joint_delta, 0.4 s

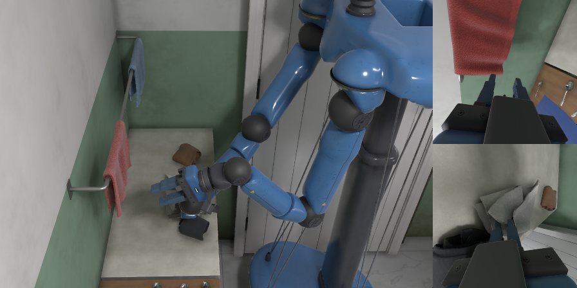R joints -43 43 27 -35 -96 45, 520 16 820, 12 -68 -73, 0 -73 68, 13. L joints 14 4 135 13 -72 -99, 578 286 1135, 93 0 -37, -37 0 -93, 40. Torso joints 698. Base. Camera 475 1187 2014, -4 -79 -62, -100 4 2

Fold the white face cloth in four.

R533376809525410386496 L501500499501500500500 B500500500
